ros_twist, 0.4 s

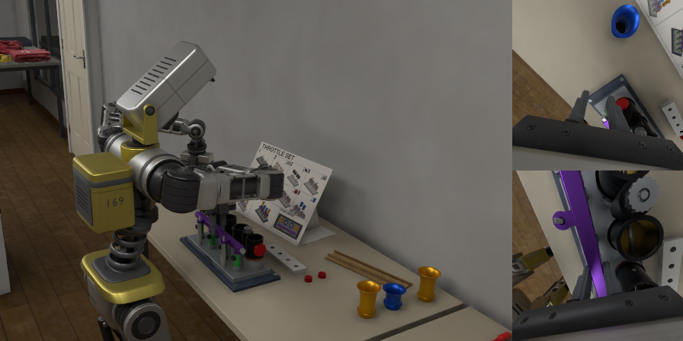R 343 113 112, 0 0 -100, 100 -6 0, 21. L 401 362 184, 0 0 -100, 60 -80 0, 32. Base. Camera -533 -1413 931, 53 79 -33, 83 -55 2

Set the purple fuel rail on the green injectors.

right_twist: {linear: {x: 0.000, y: 0.000, z: -0.004}, angular: {x: 0.00, y: 0.00, z: 0.00}}
right_gripper: {position: 0.046}
left_twist: {linear: {x: 0.000, y: 0.000, z: 0.000}, angular: {x: 0.00, y: 0.00, z: 0.00}}
left_gripper: {position: 0.032}
cmd_vel: {linear: {x: 0.000, y: 0.000}, angular: {z: 0.000}}
